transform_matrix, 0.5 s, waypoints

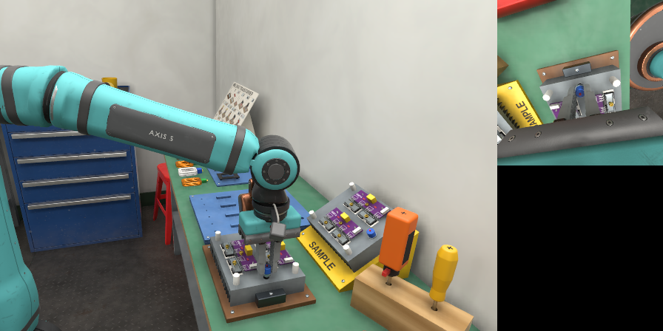R 336 -452 63, 0 0 -100, -73 68 0, 15. Base. Camera -185 -689 497, 82 45 -36, 49 -87 3
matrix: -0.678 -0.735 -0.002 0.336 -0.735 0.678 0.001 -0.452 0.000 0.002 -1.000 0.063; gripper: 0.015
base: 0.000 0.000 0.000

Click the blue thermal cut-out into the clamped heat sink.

matrix: -0.679 -0.734 -0.002 0.336 -0.734 0.679 0.003 -0.452 -0.001 0.004 -1.000 0.046; gripper: 0.000
